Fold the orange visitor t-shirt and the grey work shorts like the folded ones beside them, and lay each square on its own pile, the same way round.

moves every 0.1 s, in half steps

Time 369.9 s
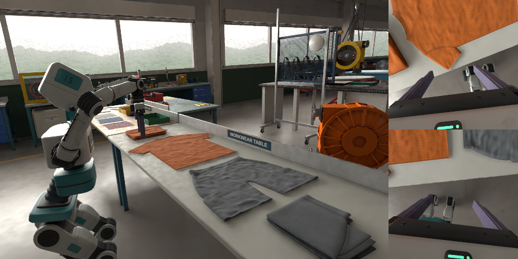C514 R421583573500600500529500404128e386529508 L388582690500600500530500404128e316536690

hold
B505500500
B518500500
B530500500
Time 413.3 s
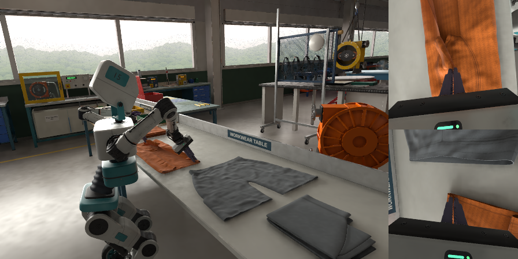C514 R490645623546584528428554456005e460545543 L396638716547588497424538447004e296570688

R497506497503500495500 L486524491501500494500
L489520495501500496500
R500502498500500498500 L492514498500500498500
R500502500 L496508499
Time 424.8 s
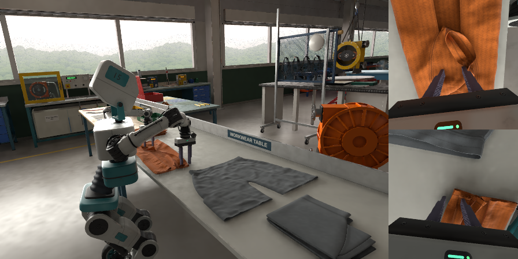C514 R475648618495600497415494448047e467557550 L400648715494600497415493449055e329577723

L491506494500500500500
R503504503500500498506 L491506494500500500508
R505504505 L489506493
R505504505500500498506 L491506496498500500508
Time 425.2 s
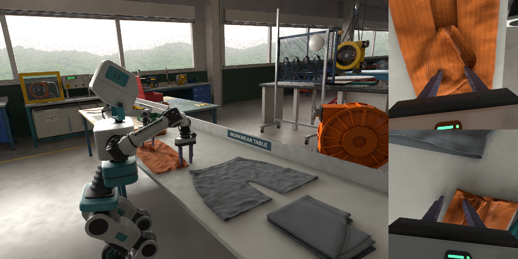C514 R476648619496600497415495448059e467557551 L399648714496600498414495448070e327576721

R505504503 L491506496
R505504503502500499506 L491506496500500502508
R505504505 L491506494500500502500
R505504505500500498506 L491506494500500500507
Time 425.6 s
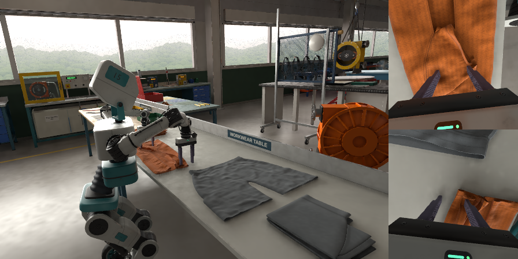C514 R477648620497600498415496448071e467558551 L397648713497600498414496448086e325574719

L489506493
R503504503500500498505 L491506494498500501507
R505504505 L491506494
R505506505500500498505 L493506494500500502507
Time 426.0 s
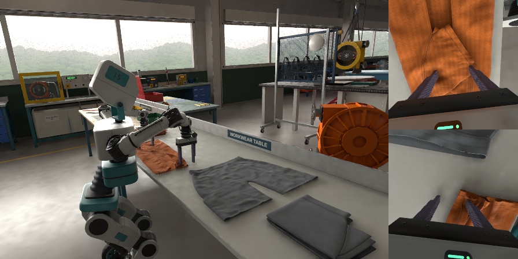C514 R477648620497600498415496448083e467558552 L395648712498600498414497448099e322572718

R505504503 L491506494
R503504503500500500505 L493506496498500501506
R505506505 L491506494
R503504505500498498504 L493506496500500502506
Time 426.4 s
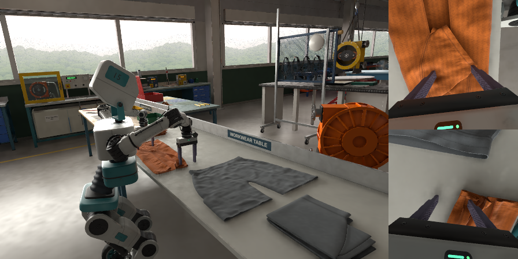C514 R478649621497600497415496448093e467559553 L394648711498600499414498448111e321571716

R505504503 L491506496
R503504503502500499504 L493506496497500503505
R503506503 L493506494497500503500
R503506503500500498503 L495506497500500502504
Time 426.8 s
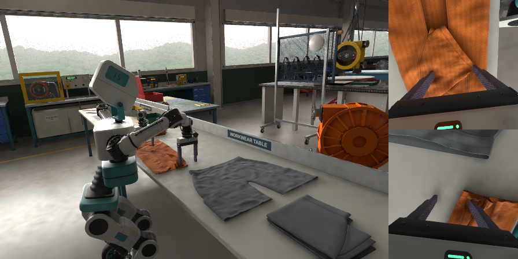C514 R479649622497600498415497448101e467559553 L393648711498600499414498448122e320570715

R503504505 L493506496
L495506497
R501504502 L497506497497500503500
hold
hold
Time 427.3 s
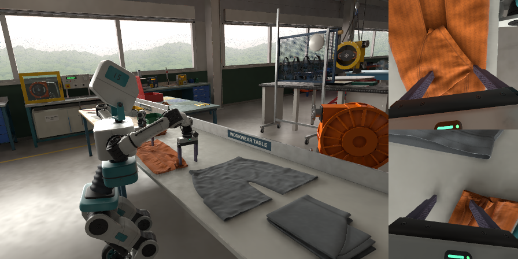C514 R479649622497600497415497448104e467559553 L392648710499600499414499448126e319570715

hold
R501500502
R501496502502500500497
R501490502501500502500
R500482500500502502485
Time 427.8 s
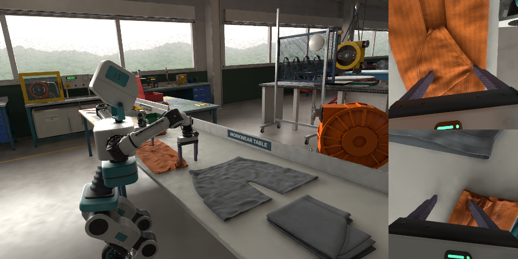C514 R479647622496600498415496448091e467559553 L392648711499600500414499448126e319570715

R498480500497502503500
R494480499496500507475
R485484492496500507500
R476488488496500507471
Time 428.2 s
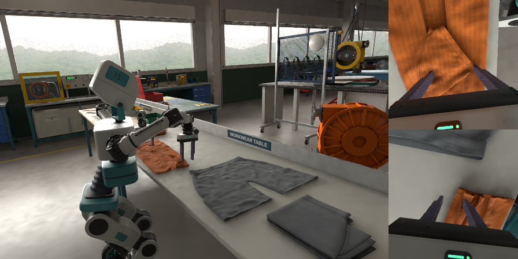C514 R477643621492600495415490448054e467558553 L392648710499600499414499448126e319570715

R474492488496500509500
R478496489494500509483
R482500490491500512500
R489504495490500516490
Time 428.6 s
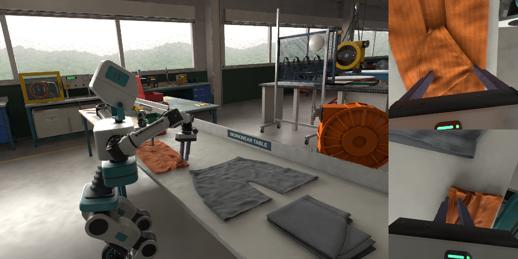C514 R472642618483598490416481449017e467559553 L392648711499600499414499448126e319570715

R497510497490500516500
R498516500492500515500
R498518500
R500518500498500501500
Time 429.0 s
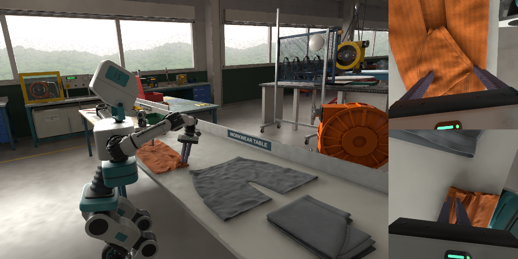C514 R472645618475596486418471450016e468564557 L392648710499600500414499448126e319570715

R500514500
R500512502
hold
R500502500
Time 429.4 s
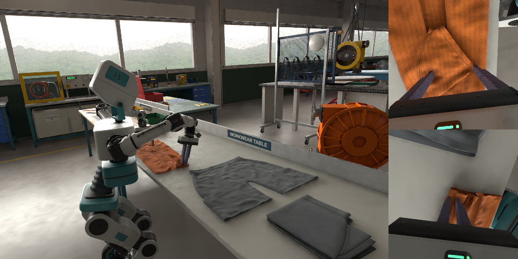C514 R472647618475596485418471450016e468565558 L392648711499600499414499448126e319570715

hold
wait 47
R500496500
R498490500
R496490499500500502500
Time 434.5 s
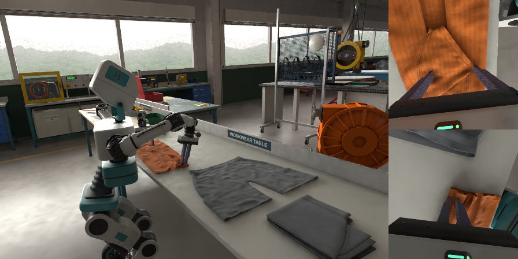C514 R472646618475596485418471450016e468564558 L392648711499600499414499448126e319570715

R495494497
R493500496
R492504498
R496508499
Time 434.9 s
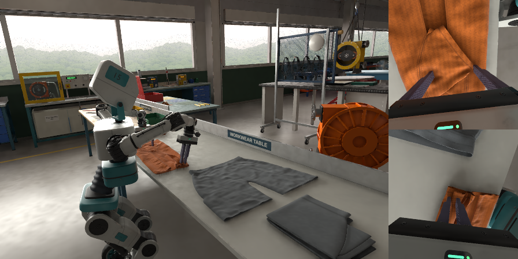C514 R470646617475596485418471450016e468564557 L392648711499600500414499448126e319570715

R500510500
hold
hold
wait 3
R498502500
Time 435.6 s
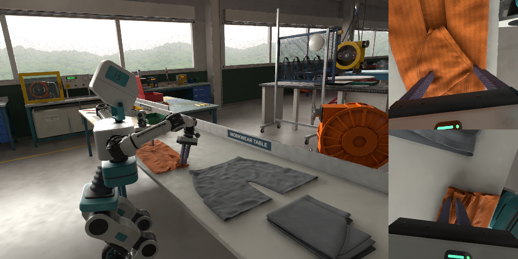C514 R470647617475596485418471450016e468565557 L392648711499600499414499448126e319570715

R498504500
R500504500
R500504500
hold
hold
hold
R500504500
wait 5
R502502500
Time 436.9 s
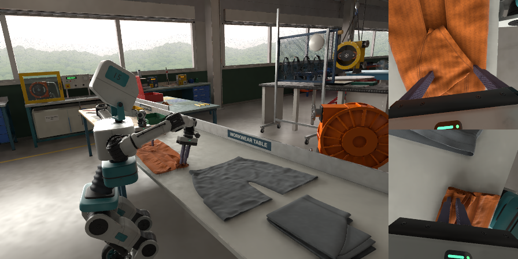C514 R470647617475596485418471450016e469565557 L392648711499600500414499448126e319570715

R503502503
R507504506
R510504509
R512506509
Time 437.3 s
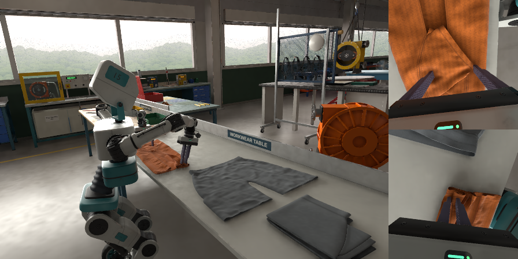C514 R471647618474596485418470450015e468566558 L392648710499600500414499448126e319570715

R514506511
R518508512
R517508514
R519510515
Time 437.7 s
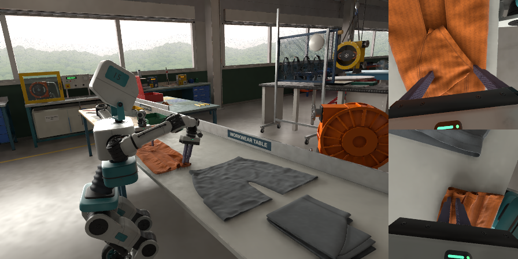C514 R474647621474596485418470450015e468567561 L392648710499600500414499448126e319570715

R521510515
R523510516
R523512518
R523512518
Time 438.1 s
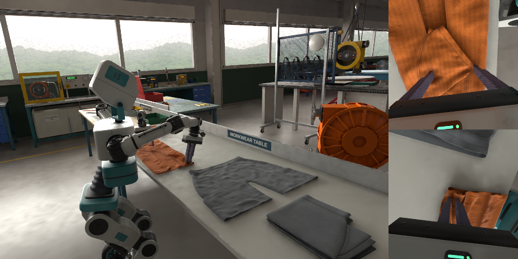C514 R479648624474596485418470450014e467570566 L392648710499600500414499448126e319570715

R521512515
R521512515
R521512515
R520512513
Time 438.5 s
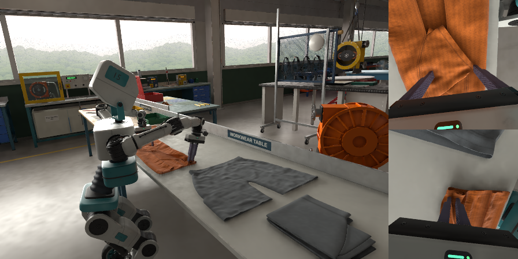C514 R483648627474595485418470450014e466573571 L392648710499600500414499448126e319570715

R518512512
R518512512
R516512510
R513512507
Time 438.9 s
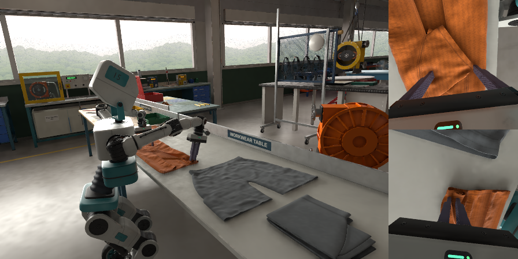C514 R486648629474595485419470450014e464576576 L392648710499600499414499448126e319570715

R509512504
R507510504
hold
hold
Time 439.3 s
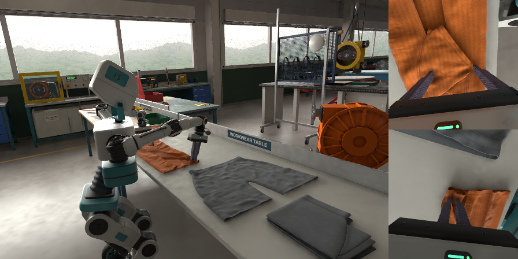C514 R487648630474596485418470450015e463577578 L392648710499600499414499448126e319570715

hold
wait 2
R502506500501500494500
R502504500502498490500
R502504500504500491500
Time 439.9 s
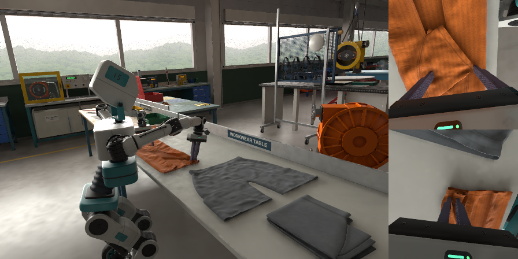C514 R487648630479597486418475449015e464575575 L392648710499600499414499448126e319570715

R502506500504500491500
R502506500506500491500
R500506500506500491504
R498506500506500491500
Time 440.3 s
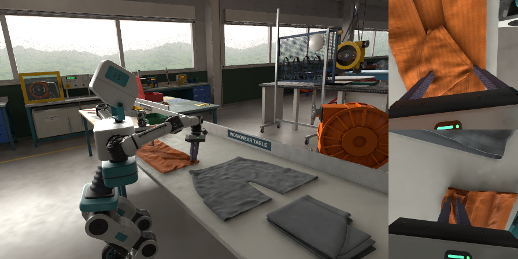C514 R487648630485598491416483448016e466571570 L392648710499600499414499448126e319570715

R498504500504502491509
R497504497504500493500
R497504497503500495506
R495502497
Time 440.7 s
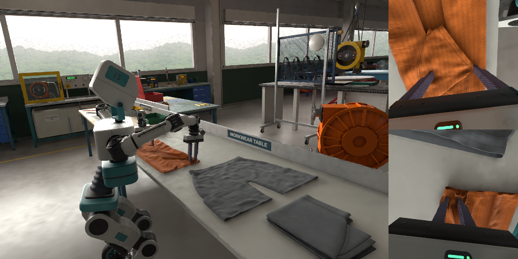C514 R486648630490599494415489448030e467567565 L392648710499600499414499448126e319570715

R497504497501500496506
R495504497501500496500
R495506497502500499507
R493504494502500499500
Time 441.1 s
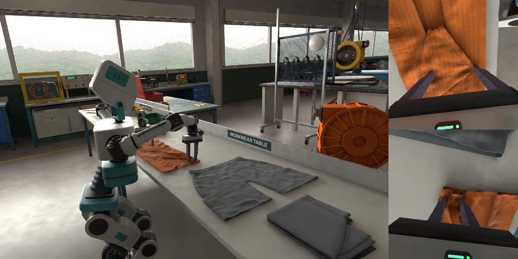C514 R485648629493600495415492448042e467566563 L392648710499600499414499448126e319570715

R493504494500500498507
R493504496
R495506497500500498507
R493506494
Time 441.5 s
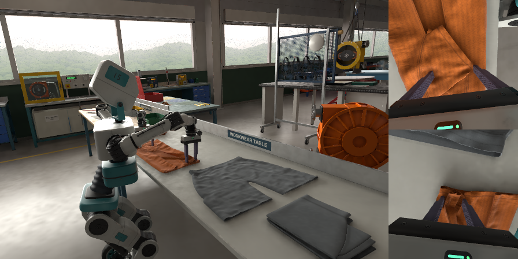C514 R484648628495600496415494447056e467564560 L392648710499600499414499448126e319570715

R493506494500502500508
R493504494500502500500
R493506494500500500507
R491506494
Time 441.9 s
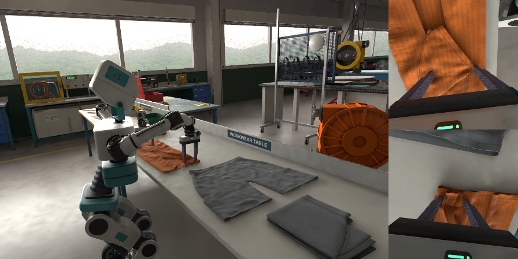C514 R482648627496600497415495448071e467563558 L392648710499600499414499448126e319570715

R493504496500500500508
R491504496
R493506496498500500507
R493504494
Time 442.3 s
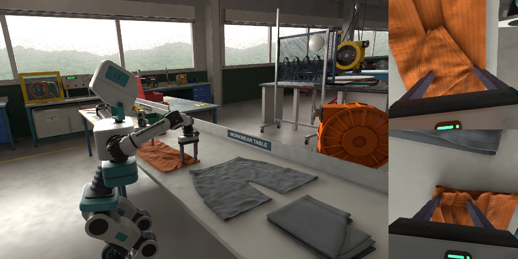C514 R481648626497600497415496448086e467562557 L392648710499600499414499448126e319570715

R493504494500500502507
R491504494
R493506496500500502506
R493506496
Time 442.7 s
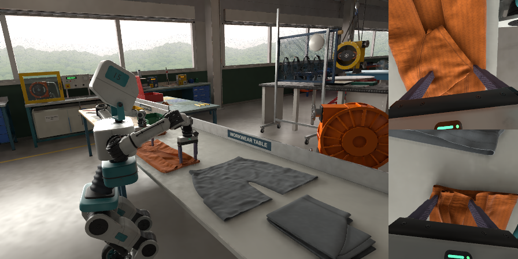C514 R479648625497600498415497447098e467561555 L392648710499600499414499448126e319570715

R493504496498500500505
R493504496
R495506497500500502505
R495506497
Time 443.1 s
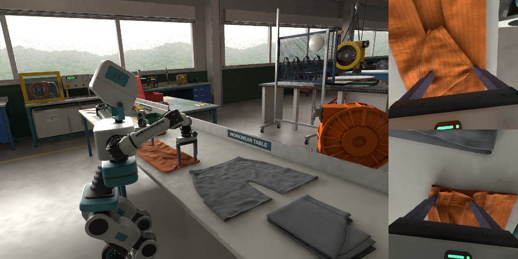C514 R478648625498600499415497447108e467560555 L392648710499600499414499448126e319570715

R495506497500500502504
R493504494
hold
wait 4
R498502500
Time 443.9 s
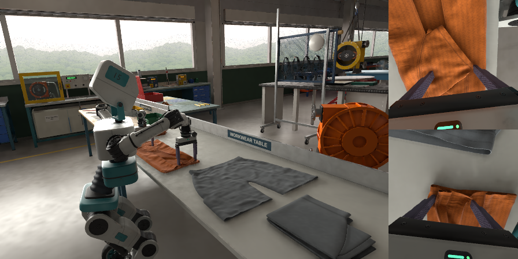C514 R477648624498600499415498447112e467560554 L392648710499600499414499448126e319570715

R498498500
R500490500497502503500
R502482500497502503497
R503476503497500503496
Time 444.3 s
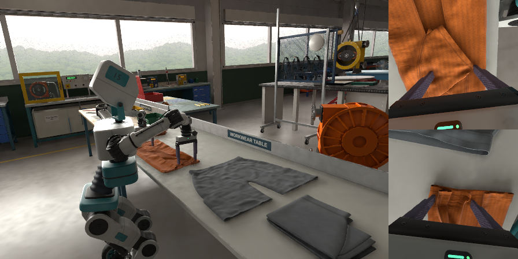C514 R477646624496600498415496448112e467560554 L392648710499600499414499448126e319570715

R505472505497498505500
R507470512497488505500
R510468519495478505500
R512472527494474507469
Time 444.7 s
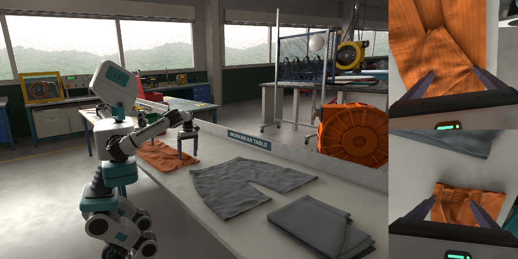C514 R479639626493600494420491441108e466560558 L392648710499600499414499448126e319570715

R513476532494472507460
R513486532494472507474
R511494533492472506479
R510500537493472504500
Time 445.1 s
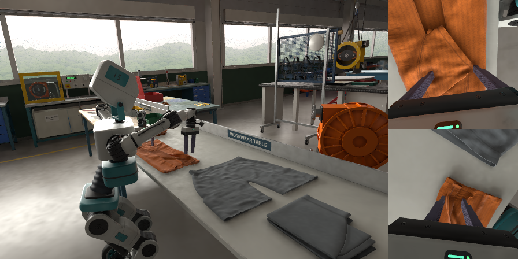C514 R481636633489599487435483426047e463565571 L392648710499600500414499448126e319570715

R509502539493474504485
R507502530493480503500
R505502515496490501500
R503500505
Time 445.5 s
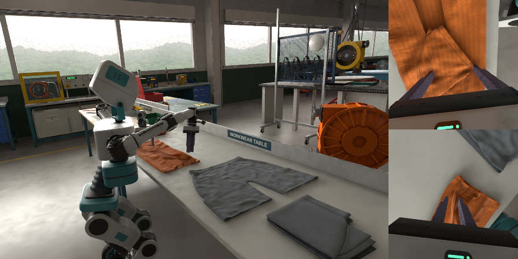C514 R483636639488597481447477418032e457571585 L392648710499600499414499448126e319570715

hold
hold
R501502502502498499482
R501504506502494499500
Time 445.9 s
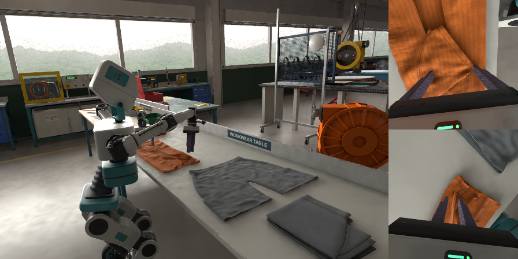C514 R483636639489598481447478418032e457571585 L392648710499600499414499448126e319570715

R502506511505488497500
R501508515507484496500
R501510513509482496500
R499512512509480496500
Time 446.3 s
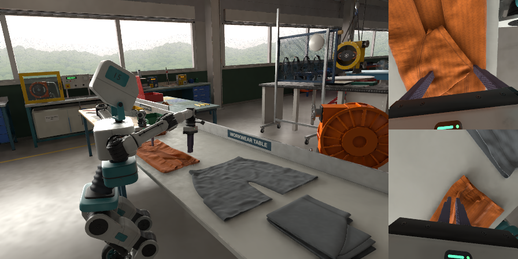C514 R483638642493599485457484411014e458570583 L392648710499600499414499448126e319570715

R500514508507482497500
R501516506505488497500
R499520504504494499500
R500520500
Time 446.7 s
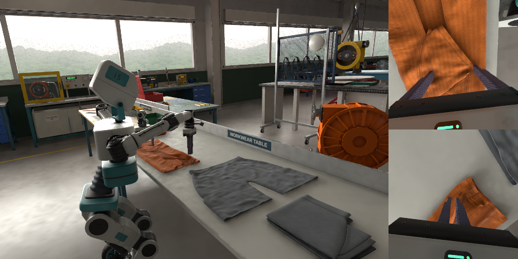C514 R483641643496599489465489407014e460570580 L392648710499600499414499448126e319570715

R500520500
R498520500
R498520500
R498520500
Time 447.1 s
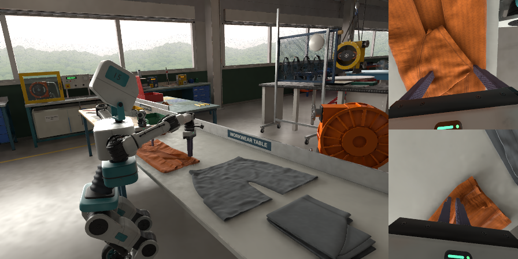C514 R482646643496599489465489407014e461572580 L392648710499600499414499448126e319570715

R498514500
R500508500
R500504500
hold
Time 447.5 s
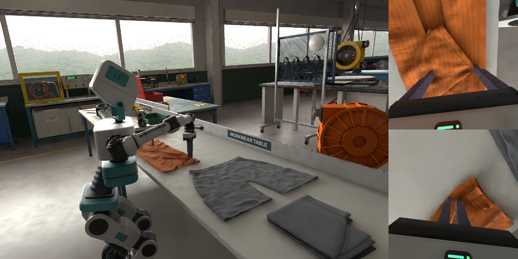C514 R482648643496599489465489407014e461573579 L392648710499600499414499448126e319570715

hold
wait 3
R500502500498500501500
R500504500
hold
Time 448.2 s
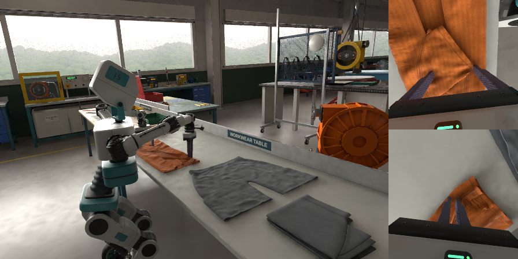C514 R482648643496599489465488407014e461573580 L392648710499600499414499448126e319570715

hold
R498504500
hold
R500502500
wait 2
R500502500500500500504
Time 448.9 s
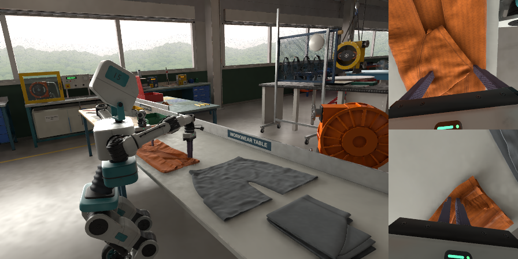C514 R482648643496599489465488407014e461573580 L392648710499600499414499448126e319570715

R499500498
R499500496500500500509
R499500496
R499502496500500500505
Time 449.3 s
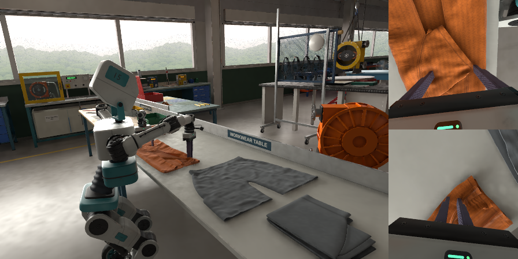C514 R482648642496599489465488407028e462573579 L392648710499600499414499448126e319570715

R499502496
R499502496500500500506
R497502493
R497502493500500500506
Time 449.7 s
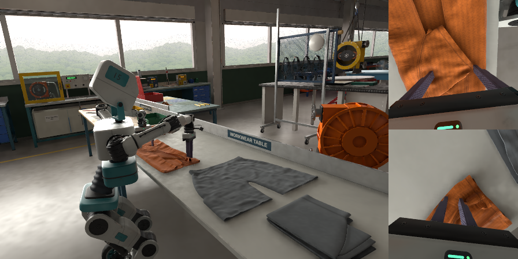C514 R481648641496599489465488407039e462572577 L392648710499600499414499448126e319570715

R497502493
R497504493498500500507
R498502491
R498504491500500500507
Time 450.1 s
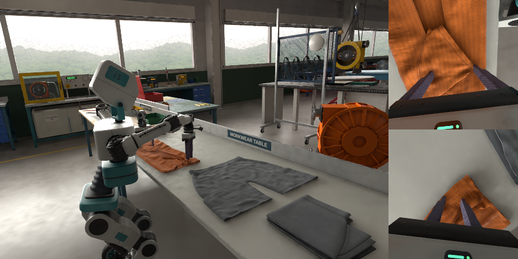C514 R481648639496599489465488407053e463571575 L392648710499600499414499448126e319570715

R498504491
R496504493500500500508
R496504491500500500500
R496504491502500500507
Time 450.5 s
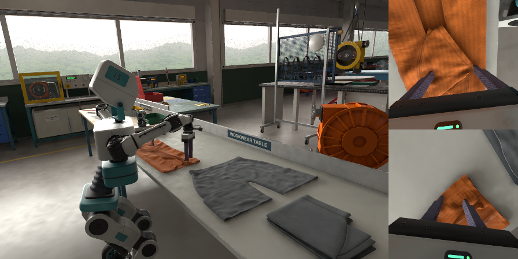C514 R480648637496600491465490407068e464570572 L392648710499600499414499448126e319570715

R496504491
R497504493500500498508
R498504491
R498504491500500500507
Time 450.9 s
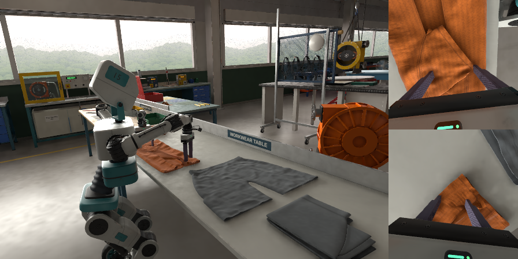C514 R479648636498600492465492407083e466568569 L392648710499600499414499448126e319570715

R496504491
R496504491500500500508
R498504491500500500500
R498504491500500500506
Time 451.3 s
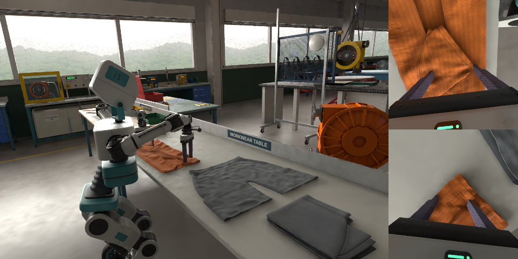C514 R479648634498600494465493407097e466568566 L392648710499600499414499448126e319570715

R498504491
R498504491500500500507
R498504491
R497504493498500501505
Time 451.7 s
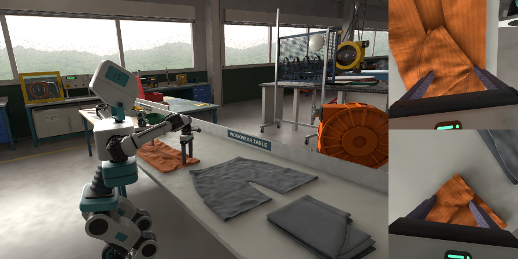C514 R478648633498600495465495406109e467567563 L392648710499600499414499448126e319570715

R497504493498500501500
R497504493498500500506
R496504491
R497504493498500500504
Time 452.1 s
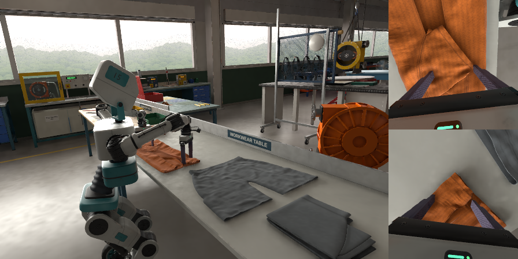C514 R478648631499600495465495406119e468566562 L392648710499600499414499448126e319570715

R497504493
R497504493500500502504
R497504493
hold
